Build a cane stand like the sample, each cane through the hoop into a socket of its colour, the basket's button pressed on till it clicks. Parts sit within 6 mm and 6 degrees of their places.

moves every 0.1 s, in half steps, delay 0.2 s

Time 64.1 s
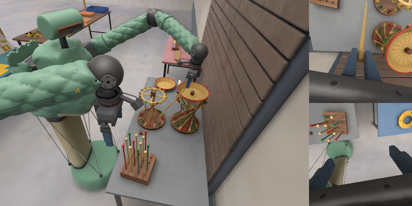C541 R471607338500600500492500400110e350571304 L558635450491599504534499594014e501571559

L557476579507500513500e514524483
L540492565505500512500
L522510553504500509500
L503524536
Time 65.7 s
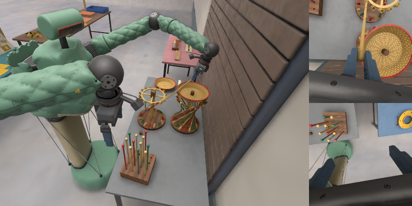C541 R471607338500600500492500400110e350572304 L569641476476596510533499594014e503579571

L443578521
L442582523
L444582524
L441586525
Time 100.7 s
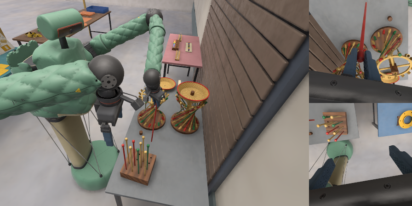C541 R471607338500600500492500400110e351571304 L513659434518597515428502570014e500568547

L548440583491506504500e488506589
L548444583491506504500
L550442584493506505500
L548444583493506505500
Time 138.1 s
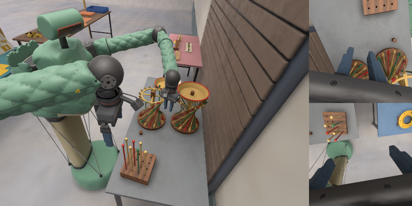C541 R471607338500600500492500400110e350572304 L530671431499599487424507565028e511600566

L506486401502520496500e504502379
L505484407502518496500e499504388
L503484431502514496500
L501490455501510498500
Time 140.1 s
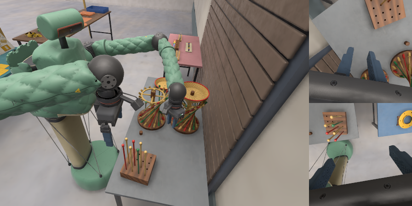C541 R471607338499600500492500400110e350571304 L531668399499600490439507579028e511600530

B459477516
L488492501499500497500 B452473519
B446470521
B444469522
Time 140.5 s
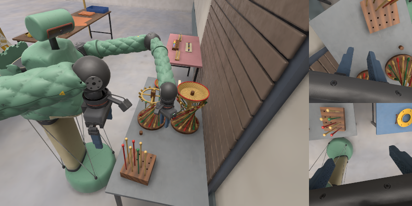C541 R461607336500600500496500400110e342573297 L519668399499600490437507577028e497600529

B444468522
B447470521
L505500503 B451473519
B456476516
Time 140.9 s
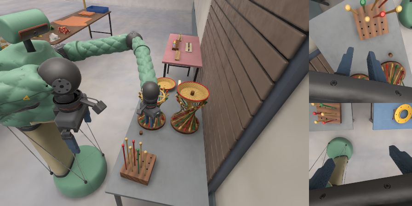C541 R445607331500600500503500400110e331571285 L499668398501599490431508572028e469600526

B465480513
B475486509
B486493505
hold
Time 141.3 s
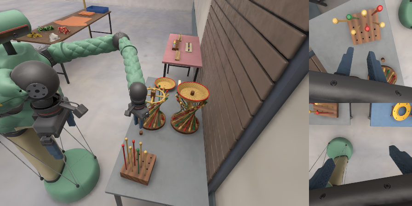C541 R435607326500600500508500400110e323570276 L485668396501599490428508569028e448601523

hold
hold
hold
hold
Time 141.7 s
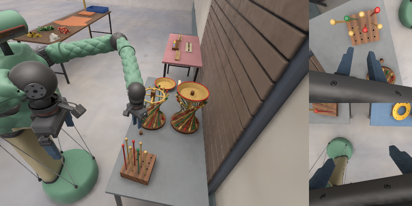C541 R435607327499600500508500400110e321570274 L485669396501599490428508569028e444601522

hold
hold
hold
hold
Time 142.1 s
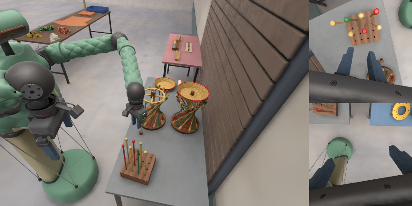C541 R433607326500600500508500400110e320572273 L483668395501600490428508569028e444600522

hold
L483508502507498495500
L467520498517494489500
L454530496526492485500
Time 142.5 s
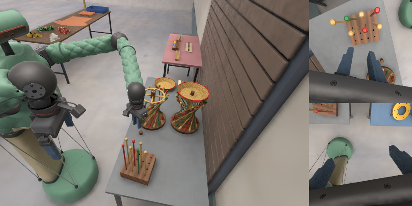C541 R434607327500600500508500400110e320571274 L484668396501600490428508569028e444600522

R492496498 L452534497529492484500
L453536499529492484500
L458538502527492483500
L467540502523492487500
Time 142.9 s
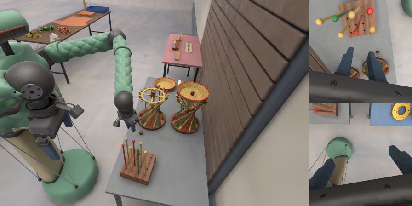C541 R433607326500600500508500400110e320572273 L475676395512599510425503566028e442594513

L472546501516494491500
L483544502510496494500
L492534502
L496516500
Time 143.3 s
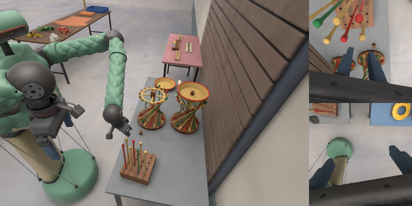C541 R434607326500600500508500400110e320571274 L469686395520595525422500562028e440591501

L497504501
hold
hold
hold
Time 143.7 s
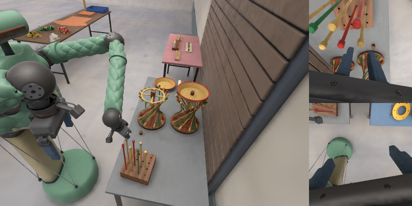C541 R434607326500600500508500400110e320571274 L468689395521594526421500562028e441593499

hold
L498496504
L497496505
hold
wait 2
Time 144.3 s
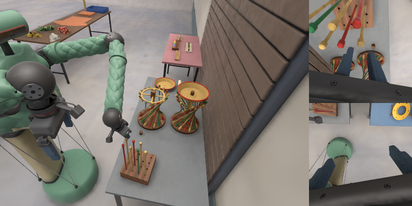C541 R434607326500600500508500400110e320571274 L468689395520594526421500562028e441593499

L498520499
L498540499
L500544500
L500530500501502498500
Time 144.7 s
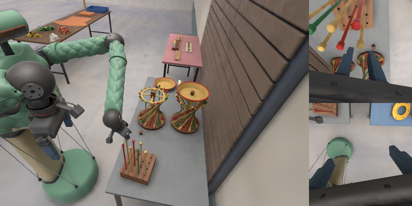C541 R434607326500600500508500400110e320571274 L468693395520594526421500562028e441594499

L497516501
L496504500500500500500
L496496503
L496496503500500500480
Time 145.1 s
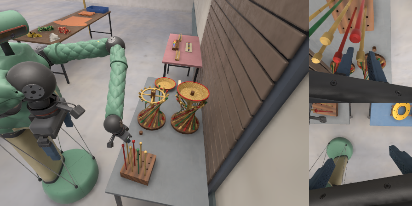C541 R434607326500600500508500400110e320571274 L469699394521594526422500562028e442598497

hold
hold
hold
L499492502
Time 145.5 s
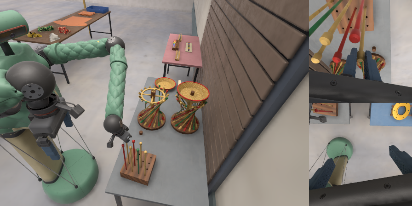C541 R434607326500600500508500400110e320571274 L469699394521594527422500562015e442598497

L497468501
L496438503
L497412505
R495496504 L499400511498498499500
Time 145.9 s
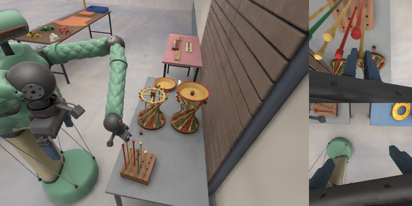C541 R434607326500600500508500400110e320571274 L469695394521594527422500562015e442597497

L498410529497496501500
L499428552495492502500
L501442578493488501500
L500448596493484501500e491474588
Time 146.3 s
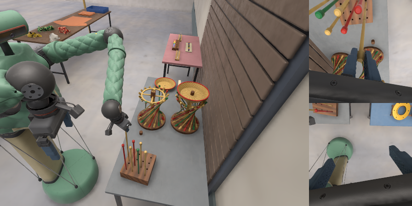C541 R434607326500600500508500400110e320571274 L469676398520595526421501561015e439587503

L500450605492484502500e488478594
L499450602492484502500
L498450601492484502500
L498448601492484502500
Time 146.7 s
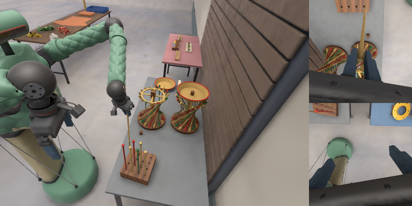C541 R434607326500600500508500400110e320571274 L470665418517596521414504551015e437580524

L499448602492484502500
L499452602492482502500
L500450605492482502500
L499450602492484502500e462494586
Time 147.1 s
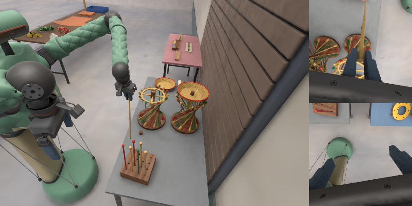C541 R434607326500600500508500400110e320571273 L470655440513598517409505540015e431576548

L499450602492484502500e459494585
L500448605492484502500
L499448602492484502500
L499450599493484501500
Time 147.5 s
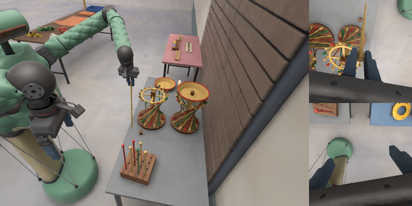C541 R434607326500600500508500400110e320572273 L471645462509599512404506528015e421574571

L499450602493484501500
L499450602492484502500
L501450603492484502500e446506566
L500450605490484501500
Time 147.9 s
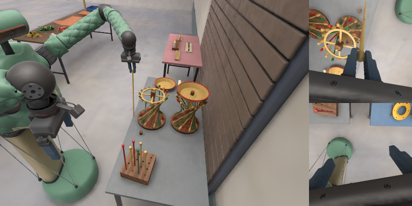C541 R434607326500600500508500400110e320572273 L472634484507600507402506516015e409574590

L499452602490484501500
L502452606492482502500
L505460605492482502500
L506466606492482502500e455520546
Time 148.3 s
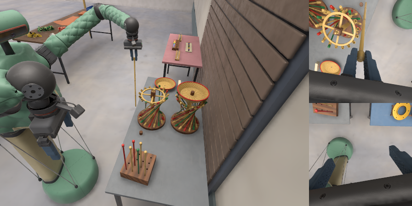C541 R434607326500600500508500400110e320572273 L472624506505600500400505503015e395577606

L507474609490482501500e454520543
L508478611490482501500
L511486610490482501500
L512492611490482501500
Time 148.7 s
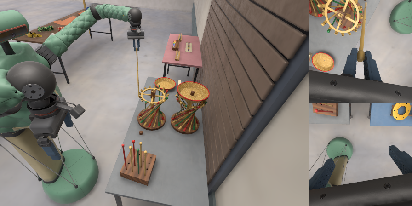C541 R434607326500600500508500400110e320572273 L475617529504600493401503489015e383581618

L516500613490480501500
L517504612490480501500e472526526
L519512608492482502500e474524522
L521516609491482500500e481528519
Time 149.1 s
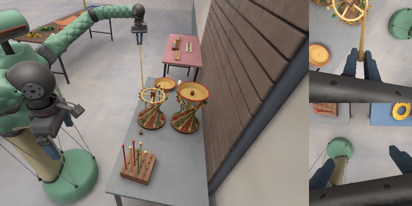C541 R434607326500600500508500400110e320572273 L479617553504599486403500475015e374588628

L522522607490480501500e484528516
L522526607490480501500
L522528605490482501500
L521530600490482501500
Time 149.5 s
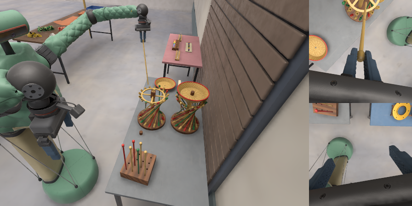C541 R434607326500600500508500400110e320572273 L484621576504598479408496462015e367594633

L520534577493484501500
L516540550496488500500
L513540518
L506534497500498500500
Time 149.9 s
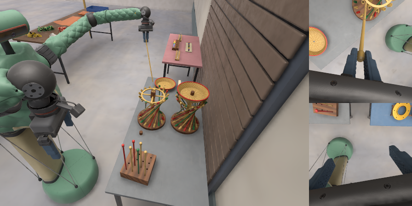C541 R434607327500600500508500400110e320572273 L489629595506596474413492451015e364600636

L503520490
hold
hold
hold
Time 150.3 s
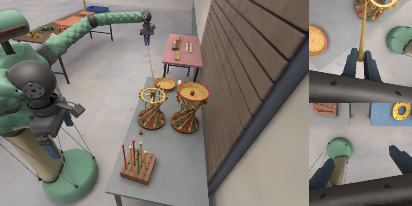C541 R434607327500600500508500400110e320572273 L491635596506596473414492450015e365603637

hold
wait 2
L497498496
hold
hold
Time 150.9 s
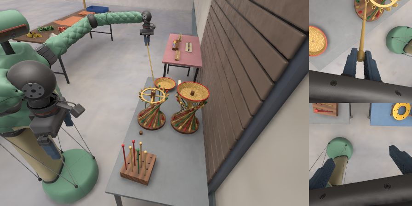C541 R434607327500600500508500400110e320572273 L491635596506596473414492450015e365603637

hold
L492504493499498497500
L488514484497498496500
L493524480497498496500e503502499
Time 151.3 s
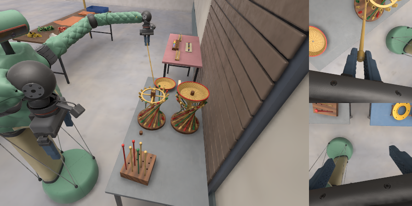C541 R434607326500600500508500400110e320572273 L491635595507596473414492450015e365603637

L501530478e515500494
L511546467
L519566456
L523578449
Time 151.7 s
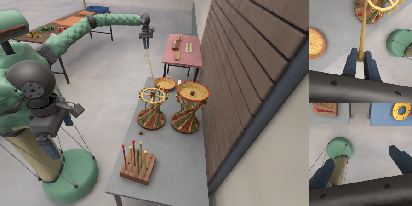C541 R434607327500600500508500400110e320572273 L491642590509596472415493449015e363604637

L523584444
L522584442
L522584443e551514478
L523582444
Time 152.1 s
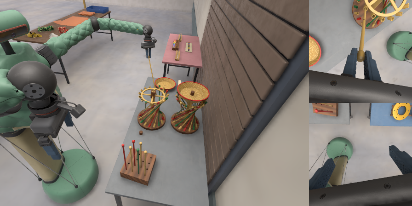C541 R434607326500600500508500400110e320572273 L496660579509596472414493449015e370608635

L523584444
L525584445
L525584445
L524582447
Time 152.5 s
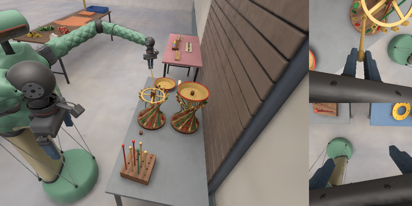C541 R434607326500600500508500400110e320572273 L502679567509596472415493449015e379612631

L520576450e558522465
L516560458
L511542472
L503522486
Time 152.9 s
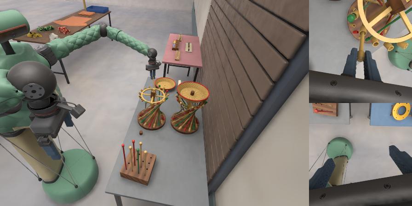C541 R434607326500600500508500400110e320572273 L507696555508596472414493449015e389617626

L499504497
hold
hold
hold
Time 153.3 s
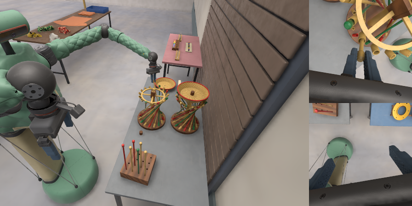C541 R434607326500600500508500400110e320572273 L508701552509596472414493449015e393619623

hold
hold
hold
hold
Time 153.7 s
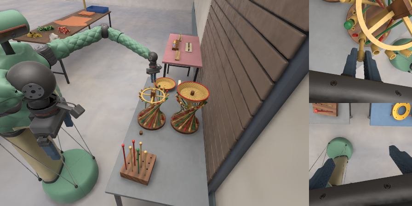C541 R434607326500600500508500400110e320572273 L509701552509596472414493449015e393619623

L500510496
L504524488
L507532483
L509528484498500499513
L503518490
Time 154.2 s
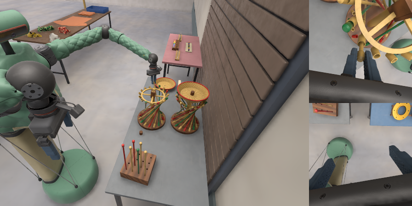C541 R434607326500600500508500400110e320572273 L509704550509596472414493449015e394620622

hold
hold
L496492503
L490476510
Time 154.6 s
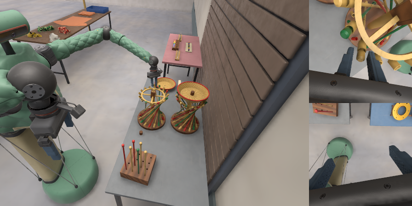C541 R434607326500600500508500400110e320572273 L510708548509595472414493449028e396622621

L483460514503502499500
L474458493505508498500
L467464460507514499500
L460468431510518499500
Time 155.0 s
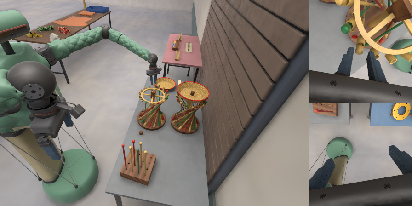C541 R434607326500600500508500400110e320572273 L508702550509596473414494450028e394620622

L455468414513522498500e528470474
L451468405513524498500e533466468
L453468406511524497500e538472464
L453470406511524497500e540472460
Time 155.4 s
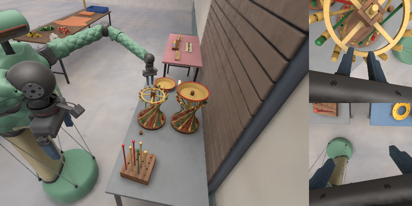C541 R434607326500600500508500400110e320572273 L500696534507598479407499462028e396614620

L451468405510524499500e542470457
L452468408512524499500
L454468409513524498500
L454468405511524497500
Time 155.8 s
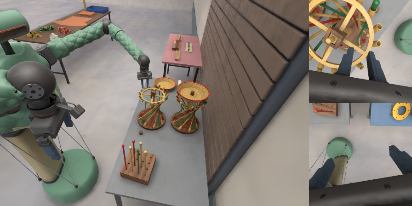C541 R434607326500600500508500400110e320572273 L490690514506599486402503479028e402607613

L456470405511524497500e551470435
L460474406511524497500e553468427
L465474401511524497500e555468419
L470478400513524498500e559476412
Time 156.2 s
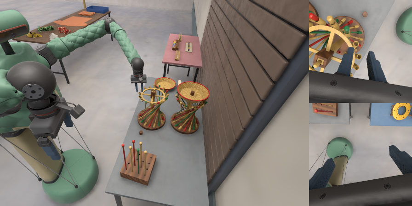C541 R434607326500600500508500400110e320572273 L480684493507600495400507498028e410599602

L477482396513526498500e561476399
L484488396513526498500
L489490394511524497500
L495492395511524497500
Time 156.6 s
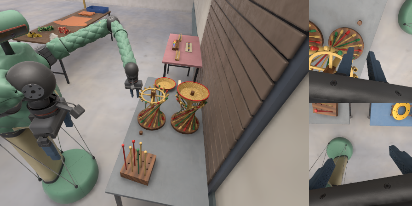C541 R434607326500600500508500400110e320572273 L475680470509600502402508517028e421592585

L500496395511526497500e551494380
L504500395511524497500e547496375
L507502395511524497500
L509502396511524497500
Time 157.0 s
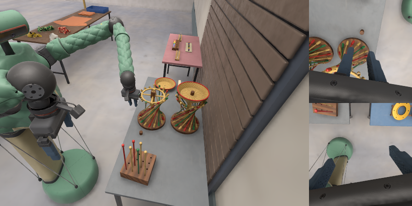C541 R434607326500600500508500400110e320572273 L474679447512599510407508536028e432588561

L510502394511524497500
L509500396511524497500
L508502393512526495500
L510502398512524495500
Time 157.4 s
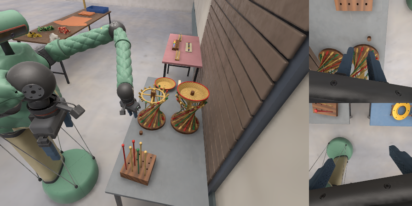C541 R434607326500600500508500400110e320571273 L477680423516597516415505553028e439588536

L510504398511524497500e506518371
L508512409511522497500
L506524421509518496500
L503532452504512497500
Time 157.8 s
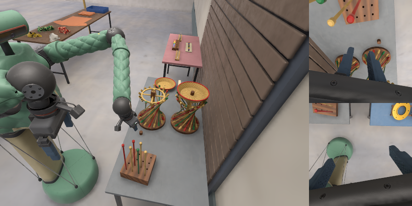C541 R434607326500600500508500400110e320571273 L479682400521595521426501568028e441590510

L500532479501506498500
L501518498
hold
hold
